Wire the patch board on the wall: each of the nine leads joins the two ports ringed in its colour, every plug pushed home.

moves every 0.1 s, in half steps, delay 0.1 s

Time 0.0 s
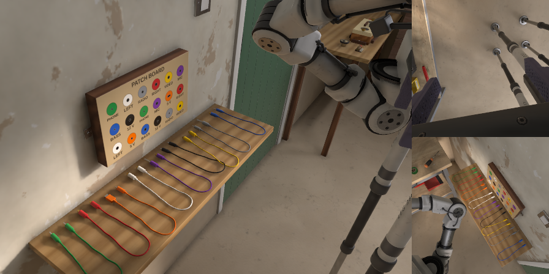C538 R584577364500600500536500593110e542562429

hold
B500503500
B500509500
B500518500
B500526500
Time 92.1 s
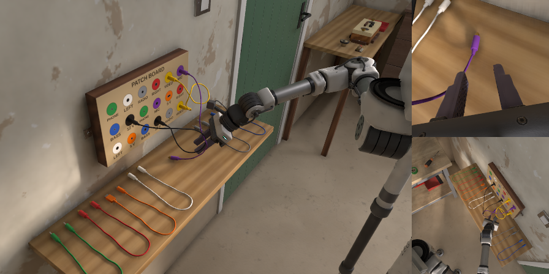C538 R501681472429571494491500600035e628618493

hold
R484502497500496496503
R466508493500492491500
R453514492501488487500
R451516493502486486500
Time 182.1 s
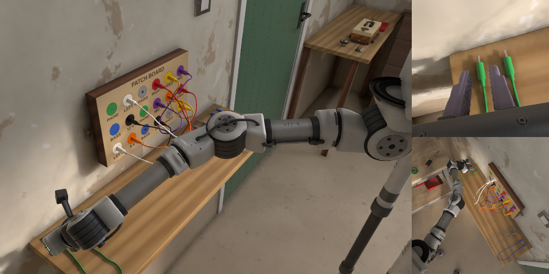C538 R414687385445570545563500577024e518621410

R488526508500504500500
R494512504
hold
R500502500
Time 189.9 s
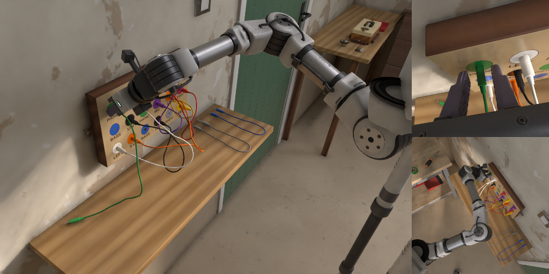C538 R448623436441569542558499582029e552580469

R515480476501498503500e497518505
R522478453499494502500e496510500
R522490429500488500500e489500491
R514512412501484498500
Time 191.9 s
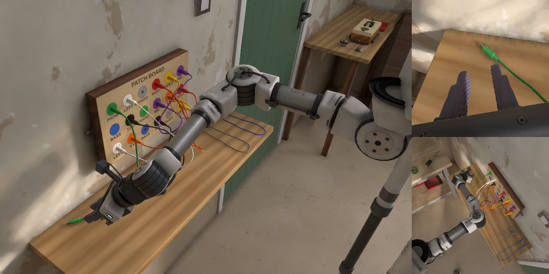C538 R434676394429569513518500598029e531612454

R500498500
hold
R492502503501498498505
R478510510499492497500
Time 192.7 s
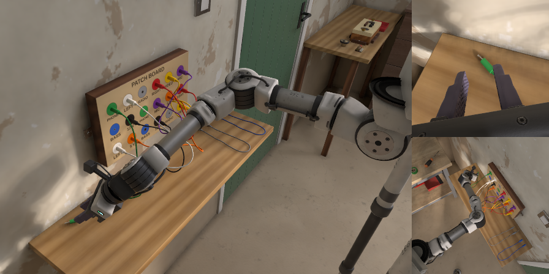C538 R425682398429570504506500600034e531613453

R472512518
R487506509500496500500
hold
R500500500
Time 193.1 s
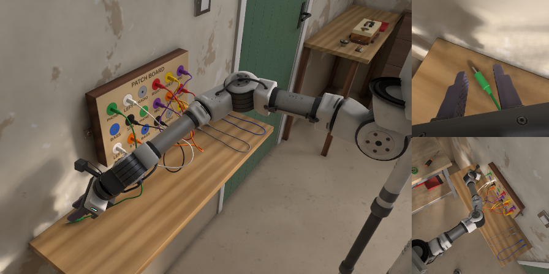C538 R420684401430571500500500600034e531615452

hold
hold
hold
R501502498
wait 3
R498516499501500498500
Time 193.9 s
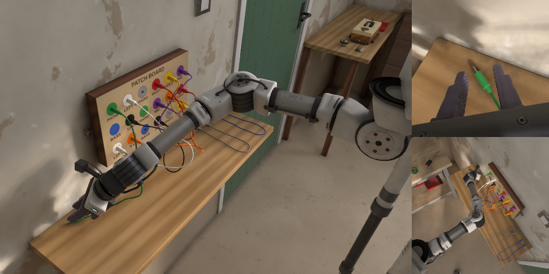C538 R420685401430571500500500600034e531615452

R499532497
R499532497
R498524499
hold
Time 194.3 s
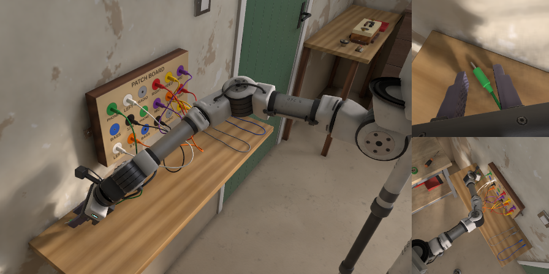C538 R419690400430572500500500600034e530618451

R500504500
hold
hold
R500502500501500498466
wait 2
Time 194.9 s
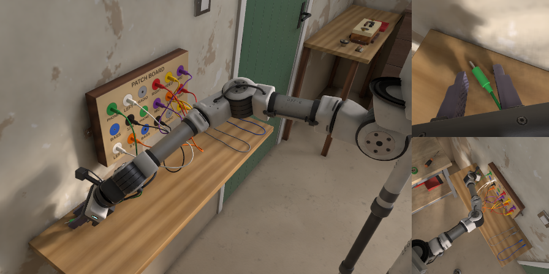C538 R419691400430572500500500600034e530619450

hold
hold
hold
R499494502
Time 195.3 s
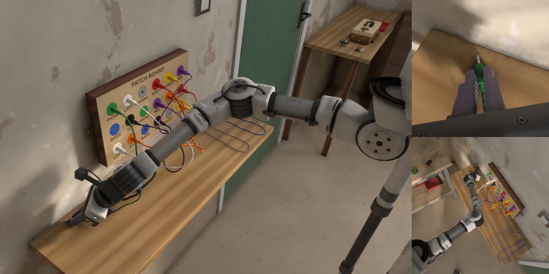C538 R419691400431572500500500600010e530619450

R499480502
R500466500
R502464501
R501474498
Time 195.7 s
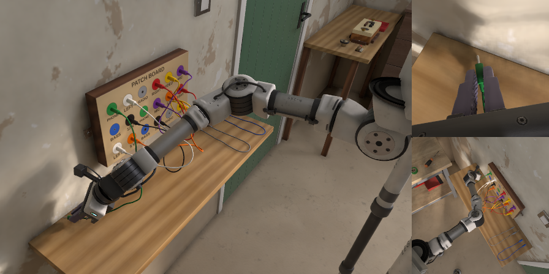C538 R419687401431572500500500600010e530616451

hold
R500498500
hold
R500500500
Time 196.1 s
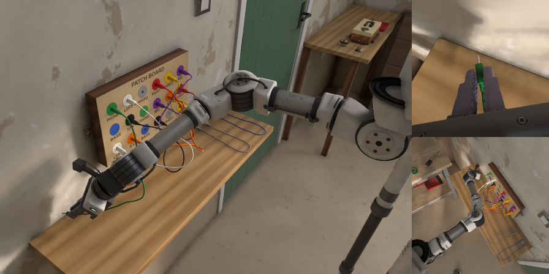C538 R419684400431572500500500600010e530614451

R503494497500502500500
R513476495499510502500
R525452494499518502500
R537430491500524500500
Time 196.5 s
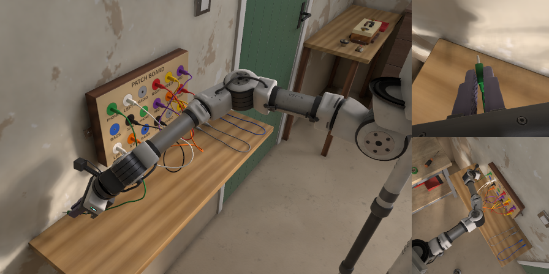C538 R421682400430572502503500600010e530613452

R544416491500528500500
R546410495502528501500
R547408499501528503500e509448504
R546408506499526502500e511452505
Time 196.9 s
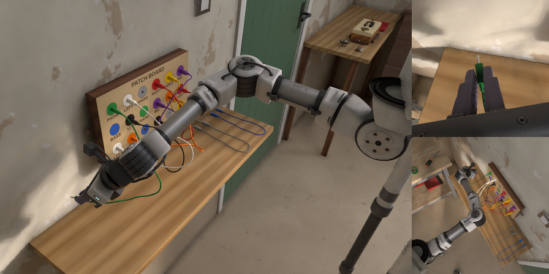C538 R430664398431571516522500598010e531602453

R546410510500524500500
R546410515501522498500
R545410521500520500500
R547412528500516500500
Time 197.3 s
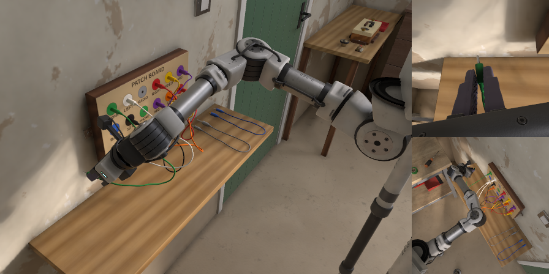C538 R440644400435570528539500592010e534591454

R547414532500514500500
R549418538500514500500e532476530
R552424546501512498500e534494540
R556434556501510498500e544486542
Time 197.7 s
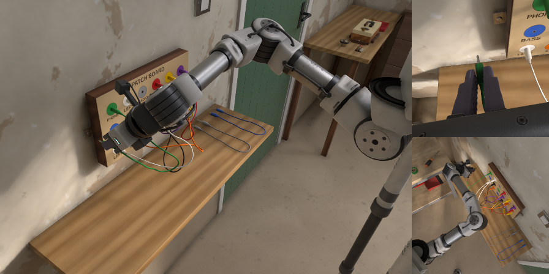C538 R451625407438570535549500587010e542581459

R559442564500510500500e557476544
R560456570500508500500e565480550
R561470574498506499500e571488552
R560486580499506497500e576498555
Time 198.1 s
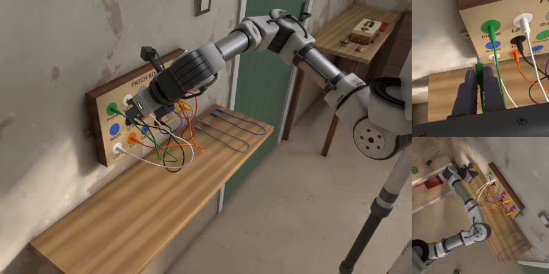C538 R464613421440570539555500584010e553578469

R559504582e579510554
R551528581e575524552
R537548577500502500500
R520570566
